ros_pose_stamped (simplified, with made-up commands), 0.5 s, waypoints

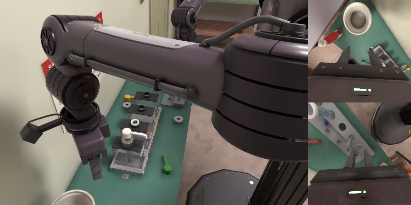R 349 -228 827, 0 0 -100, -79 61 0, 24. L 483 363 994, 0 0 -100, 65 -76 0, 51. Base. Camera 285 657 1434, 16 -76 -63, -98 -21 0
right_pose: {position: {x: 0.3493, y: -0.2278, z: 0.8267}, orientation: {x: -0.441, y: 0.898, z: 0.001, w: 0.002}}
right_gripper: {position: 0.0240}
left_pose: {position: {x: 0.4827, y: 0.3628, z: 0.9941}, orientation: {x: -0.939, y: -0.345, z: -0.001, w: 0.001}}
left_gripper: {position: 0.0514}
base: {forward: 0.0000, left: 0.0000, turn_left: 0.000}

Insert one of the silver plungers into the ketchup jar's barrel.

right_pose: {position: {x: 0.3492, y: -0.2276, z: 0.8272}, orientation: {x: -0.441, y: 0.898, z: 0.001, w: 0.003}}
right_gripper: {position: 0.0000}
left_pose: {position: {x: 0.4827, y: 0.3627, z: 0.9940}, orientation: {x: -0.939, y: -0.345, z: -0.001, w: 0.001}}
